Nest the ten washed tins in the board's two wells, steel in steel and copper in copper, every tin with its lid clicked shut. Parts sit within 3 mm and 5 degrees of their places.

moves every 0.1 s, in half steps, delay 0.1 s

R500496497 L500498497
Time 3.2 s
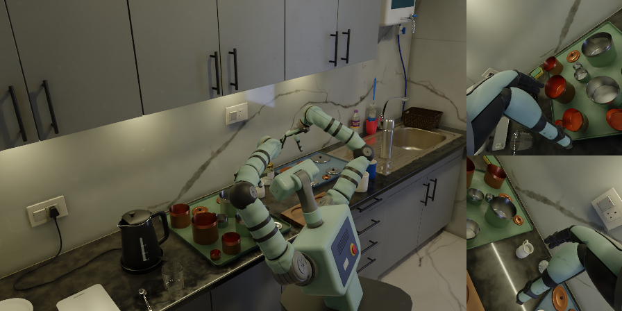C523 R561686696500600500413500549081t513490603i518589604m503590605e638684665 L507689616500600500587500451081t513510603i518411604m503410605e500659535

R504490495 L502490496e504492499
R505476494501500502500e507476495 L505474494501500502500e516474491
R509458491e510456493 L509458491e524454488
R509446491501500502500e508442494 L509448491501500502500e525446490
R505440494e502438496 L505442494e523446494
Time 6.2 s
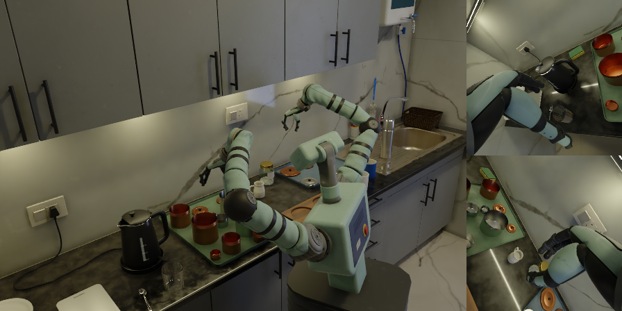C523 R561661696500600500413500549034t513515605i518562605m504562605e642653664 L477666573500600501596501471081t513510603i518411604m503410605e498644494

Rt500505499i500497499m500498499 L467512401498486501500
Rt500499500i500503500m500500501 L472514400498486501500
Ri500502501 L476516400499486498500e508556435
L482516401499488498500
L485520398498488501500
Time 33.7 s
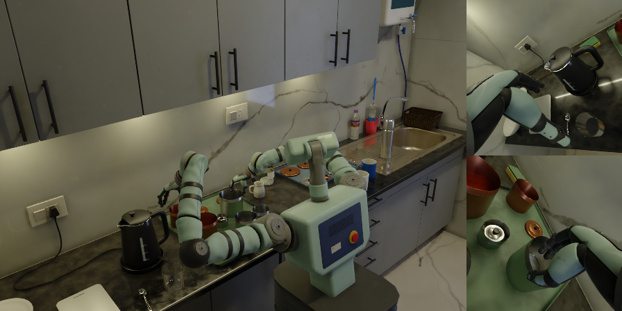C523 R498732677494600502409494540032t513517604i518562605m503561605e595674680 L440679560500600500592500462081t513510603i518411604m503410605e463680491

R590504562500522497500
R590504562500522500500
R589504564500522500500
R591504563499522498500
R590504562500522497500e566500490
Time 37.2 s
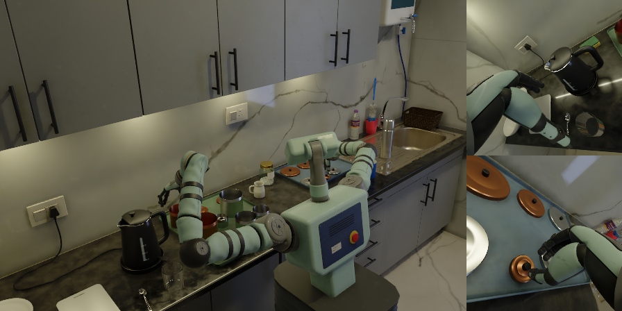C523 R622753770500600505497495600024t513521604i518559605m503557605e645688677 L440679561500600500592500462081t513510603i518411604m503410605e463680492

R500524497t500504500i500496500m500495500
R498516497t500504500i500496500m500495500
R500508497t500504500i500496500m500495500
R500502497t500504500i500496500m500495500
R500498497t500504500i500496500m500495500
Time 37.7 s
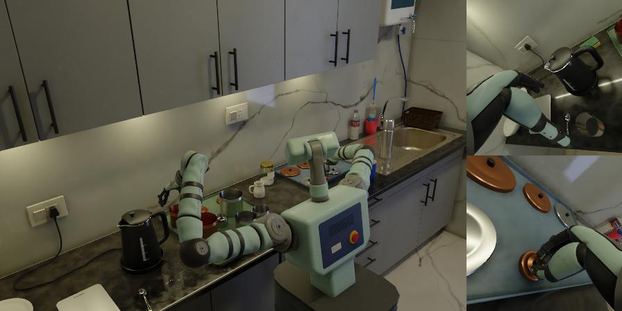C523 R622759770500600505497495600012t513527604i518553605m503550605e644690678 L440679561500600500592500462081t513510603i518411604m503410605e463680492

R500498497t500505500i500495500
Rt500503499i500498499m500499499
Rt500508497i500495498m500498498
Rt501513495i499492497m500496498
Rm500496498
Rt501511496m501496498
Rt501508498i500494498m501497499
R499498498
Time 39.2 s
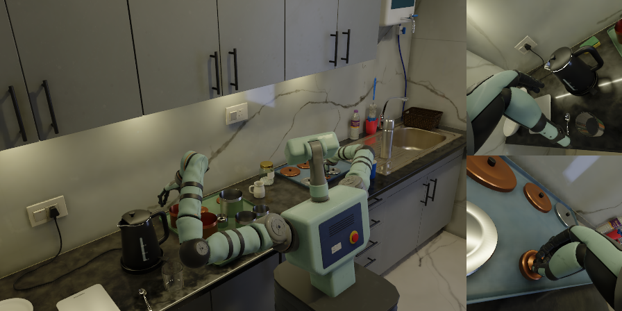C523 R622759770500600505497495600006t513530604i517550605m503547605e644691678 L440679560500600500592500462081t513510603i518411604m503410605e463680492

R491450487500496500500t501510496i500493497m500497498
R478430472500490500500t500508497i500494498m500497499
R461426454500486500500t501509497
R444442437498482501500t501511497i499493498
R433460425498482501500t501512496i499492497m501496498e528472473
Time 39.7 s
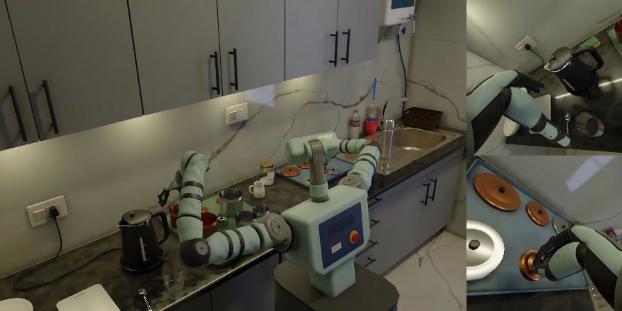C523 R615745762500600506489494599006t513530604i518550605m503547605e649684673 L441679560500600500592500462081t513510603i518411604m503410605e463680492

R428476421498482501500t501513496i499491497e521478478
R425488421498482501500
R424492419498482501500
R424490416498482501500
R424490416498482501500
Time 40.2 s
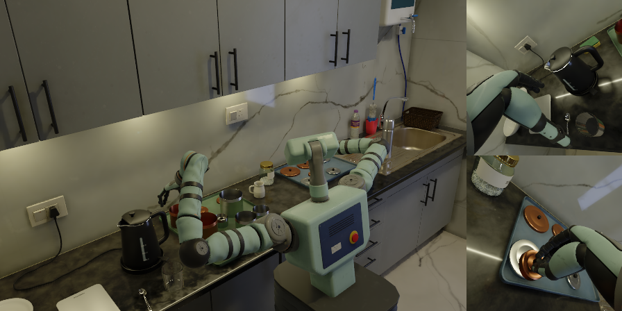C523 R595740741499600506472494596006t513530604i518550605m504547605e656679668 L440679561500600500592500462081t513510603i518411604m503410605e463680492

R425490418498482501500
R425490418498482501500
R425492418497482500500
R424492419497482500500e473490517
R424492419498482501500e465488520
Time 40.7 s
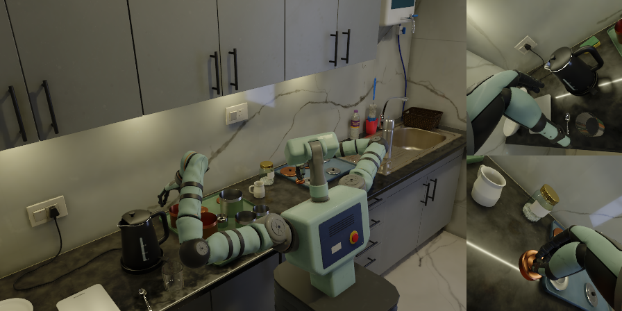C523 R574738718498600505457494590006t513530604i518550605m504547605e654678668 L440679560500600500592500462081t513510603i518411604m503410605e463680492

R427490420500482500500
R427490420500482500500
R425492421498482501500
R421492426498482501500
R419490433498482501500e422484525
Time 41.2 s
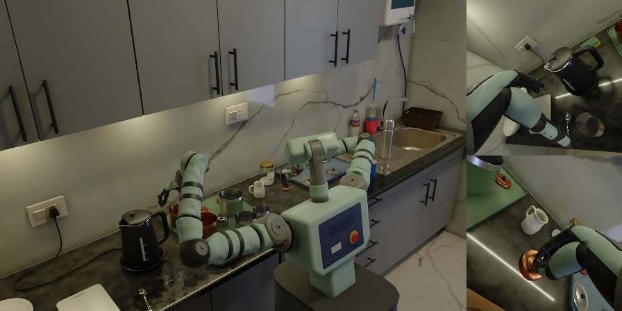C523 R555736699497600505443494582006t513530604i518550605m504547605e643675674 L440679560500600500592500462081t513510603i518411604m503410605e463680492

R416490432498482501500
R420490427500482500500
R424490424500484500500
R429490420500484503500
R436492415500482503500
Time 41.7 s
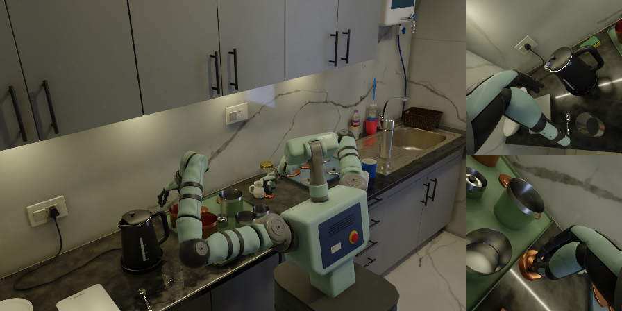C523 R531734676497600504430495571006t513530604i518550605m504547605e620671680 L440679560500600500592500462081t513510603i518411604m503410605e463680492

R441490409500482500500
R444490410500482500500
R444490410498482501500e416484481
R441490409498482501500
R438490414498482501500
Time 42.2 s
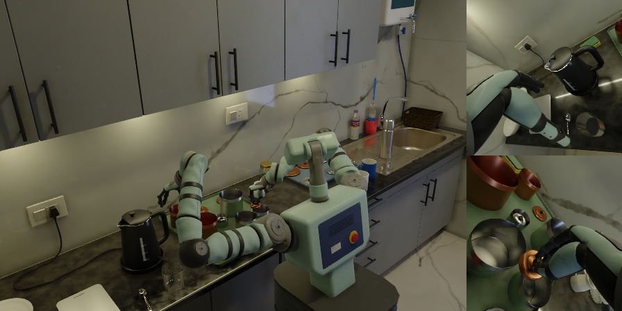C523 R514733651496600504419495558006t513530604i518550605m504547605e596667677 L440679560500600500592500462081t513510603i518411604m503410605e463680492

R434492419498482501500
R432490421500482503500
R431490419500484503500
R431490419500482503500
R431490419500482503500
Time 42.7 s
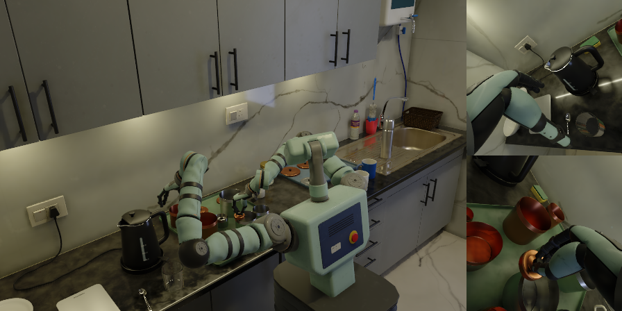C523 R494731628496600503410495544006t513530604i518550605m504547605e573666667 L440679560500600500592500462081t513510603i518411604m503410605e463679492

R432488421500482503500
R432494421501482502500
R432504421498482501500
R439524430498484501500
R451548444500484503500
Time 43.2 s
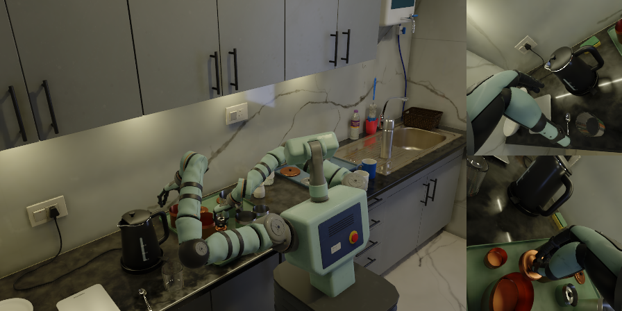C523 R475732605496600502404496528006t513530604i518550605m504547605e554671651 L440679560500600500592500462081t513510603i518411604m503410605e463679492

R466556463501486504500
R486548483500490503500
R499530498500494503500
R502512503
hold
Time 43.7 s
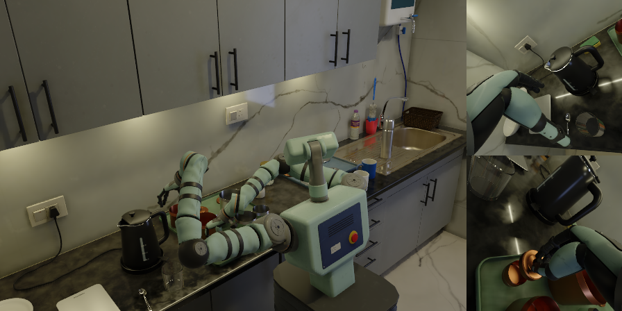C523 R468744598495600501402495519006t513530604i518550605m504547605e546682644 L440679560500600500592500462081t513510603i518411604m503410605e463679492

hold
hold
hold
hold
R506496501
R506496501
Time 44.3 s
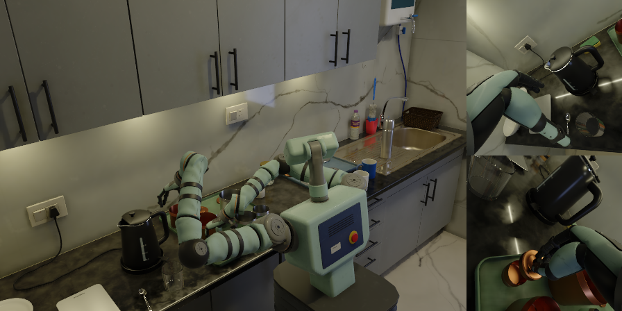C523 R468744598495600501402495519006t513530604i518550605m504547605e546682644 L440679560500600500592500462081t513510603i518411604m503410605e463679492

R504496502
R503496500
hold
R503498498
R506508498
R508520497
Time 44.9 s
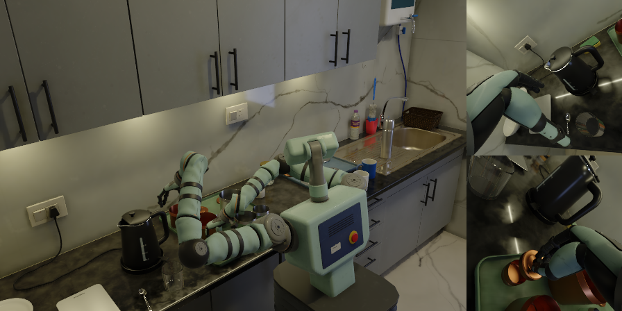C523 R469744599495600501402495519006t513530604i518550605m504547605e546682645 L440679560500600500592500462081t513510603i518411604m503410605e463679492

R507528495
R507528495
R506520498
R504514499
R504510499
